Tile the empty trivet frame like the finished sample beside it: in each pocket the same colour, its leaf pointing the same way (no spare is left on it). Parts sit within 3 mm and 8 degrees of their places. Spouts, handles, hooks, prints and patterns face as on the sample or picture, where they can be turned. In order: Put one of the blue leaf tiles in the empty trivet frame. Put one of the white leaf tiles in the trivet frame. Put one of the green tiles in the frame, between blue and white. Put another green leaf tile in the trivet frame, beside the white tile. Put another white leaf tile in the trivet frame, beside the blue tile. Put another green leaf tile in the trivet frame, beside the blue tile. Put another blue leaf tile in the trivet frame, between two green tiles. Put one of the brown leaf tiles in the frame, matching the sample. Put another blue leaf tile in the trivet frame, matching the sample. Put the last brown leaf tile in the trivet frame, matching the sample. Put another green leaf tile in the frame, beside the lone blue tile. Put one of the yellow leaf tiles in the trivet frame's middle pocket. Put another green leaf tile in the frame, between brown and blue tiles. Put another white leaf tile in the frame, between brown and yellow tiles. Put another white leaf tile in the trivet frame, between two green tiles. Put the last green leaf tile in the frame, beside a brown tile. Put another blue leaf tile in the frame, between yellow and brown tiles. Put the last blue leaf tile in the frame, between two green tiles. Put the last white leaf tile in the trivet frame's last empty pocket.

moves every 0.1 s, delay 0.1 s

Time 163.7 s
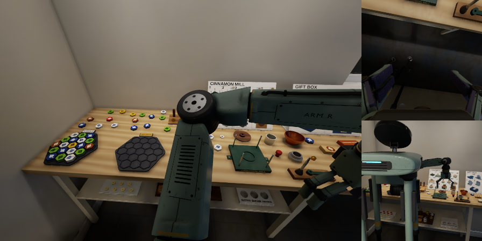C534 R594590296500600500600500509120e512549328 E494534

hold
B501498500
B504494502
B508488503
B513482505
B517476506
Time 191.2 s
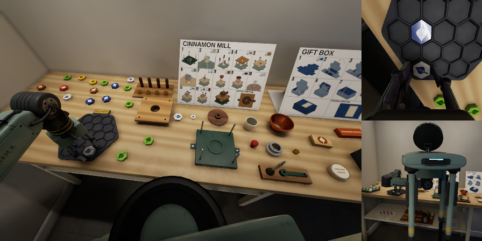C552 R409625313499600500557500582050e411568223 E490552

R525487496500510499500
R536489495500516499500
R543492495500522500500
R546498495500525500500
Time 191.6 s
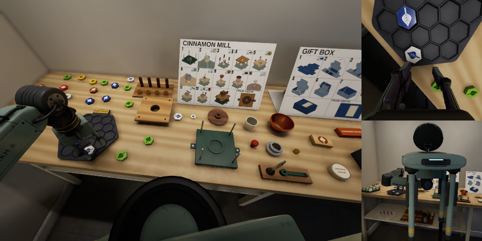C552 R423620312500600501573500568050e411565222 E490552

R544502494499526500500e498502504
R538504495499524499500e498500505
R531505496500521499500
R520505498500515499500
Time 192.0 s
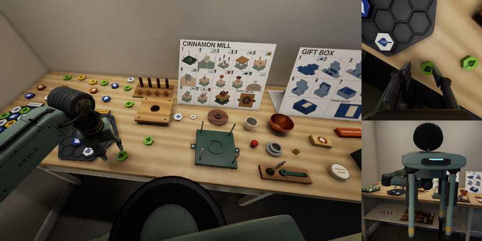C552 R437622310499600500590500543050e411566223 E490552

R510504499500510499500
R504503500
R501502500500502500500
R500500500
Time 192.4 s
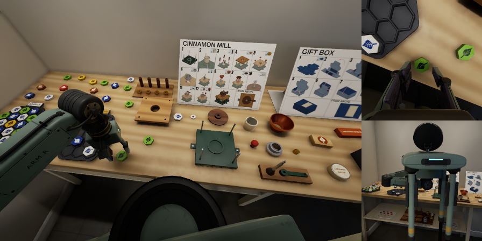C552 R441623309500600500595500532050e410568224 E490552

R500500500500500500500
R500501500
R500507501
R499513502500499500500
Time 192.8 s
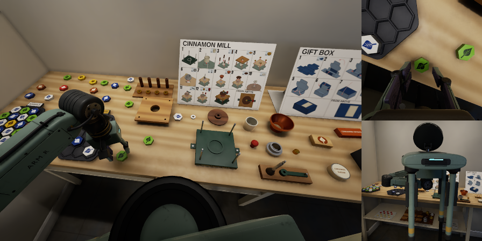C552 R441624309500600500595500532050e410568224 E490552

R499515502
R500513501
R500509500
R500505500
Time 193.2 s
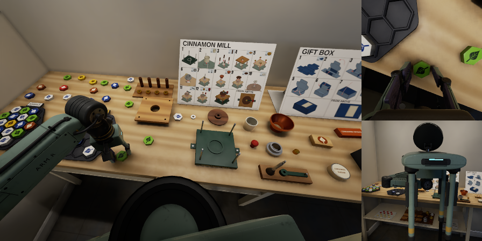C552 R441630310500600500595500532050e410571225 E490552

hold
hold
R500500500500500500480
hold
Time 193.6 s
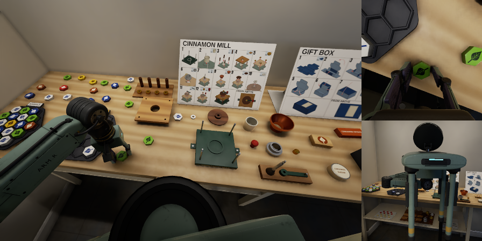C552 R441630310500600500595500532049e410571225 E490552

hold
hold
hold
hold
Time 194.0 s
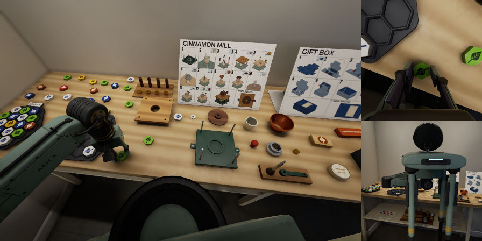C552 R441630310500600500595500532039e410571225 E490552

R500499500
R498494500
R496487500
R488481501500496500500
R478478502500492500500e503486496
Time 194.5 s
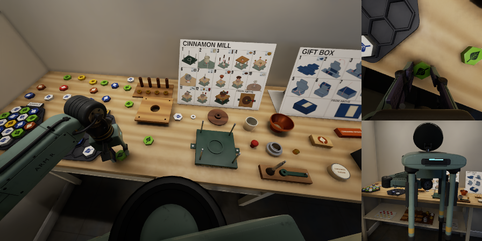C552 R440626310500600500595500533039e410569224 E490552

R465480504500487500500e503487495
R455483505500484500500e503489495
R449491505500481500500
R448497505500480501500
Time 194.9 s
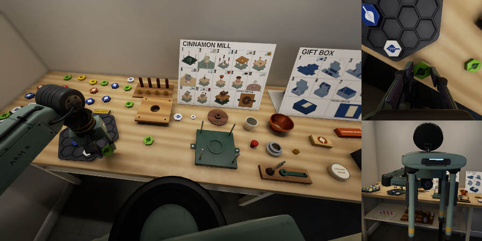C552 R425619312501600500587499550039e411565222 E490552

R448501505500479501500
R450502505500479501500e499497505
R459505504500481501500
R466505503500484501500
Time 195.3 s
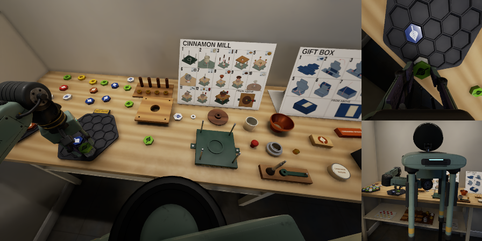C552 R404619314501600500568500573039e411565224 E490552

R479507502500488501500
R488506502500492501500
R496503501
hold
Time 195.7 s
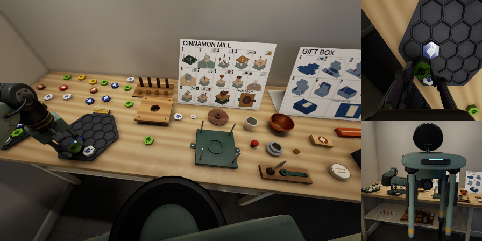C552 R396621314500600500556500583039e410566225 E490552

R500500500
hold
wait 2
R501505499
R501509499
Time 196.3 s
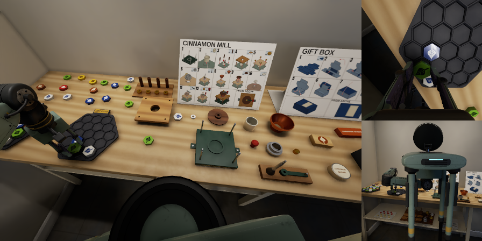C552 R396621314500600500556500583039e410566225 E490552

R501512499500501499500
R500512500
R500509500500500500500
R500504500
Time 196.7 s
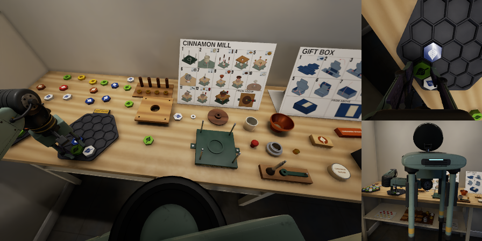C552 R396626314501600500557500582039e410569225 E490552

hold
R500502500500500500511
hold
hold
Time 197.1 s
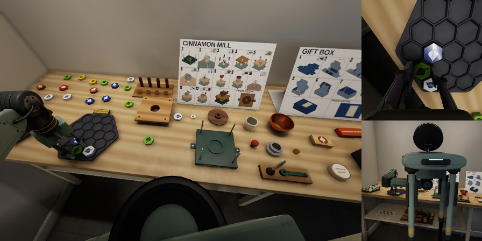C552 R396627314500600500557500582044e410570225 E490552

hold
R501498500
R503494500
R506489501e501490499
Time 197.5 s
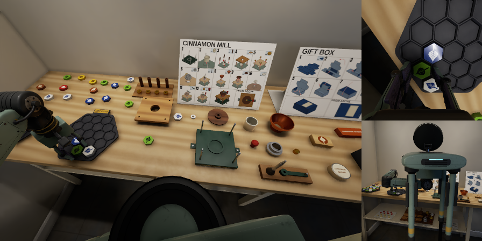C552 R397627314500600500557500582050e410569225 E490552

R516484503500501500500
R528483506500503500500
R540487508500505500500
R547491509500505500500e499492509
